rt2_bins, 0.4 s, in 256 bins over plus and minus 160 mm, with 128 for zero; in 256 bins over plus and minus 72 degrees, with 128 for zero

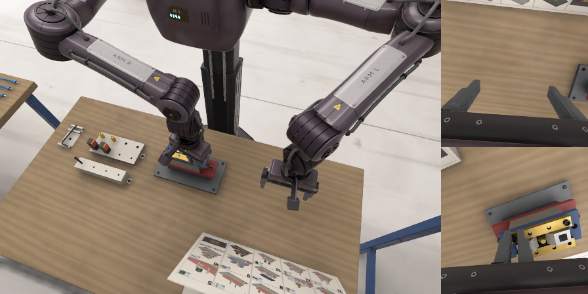R 406 82 150, 0 0 -100, -25 -97 0, 9. L 424 362 172, 0 0 -100, 1 -100 0, 110. Base. Camera 709 287 857, -46 -18 -87, -31 95 -3

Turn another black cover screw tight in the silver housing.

0 128 128 128 128 128 125 200 128 128 128 128 128 128 0 128 128 128
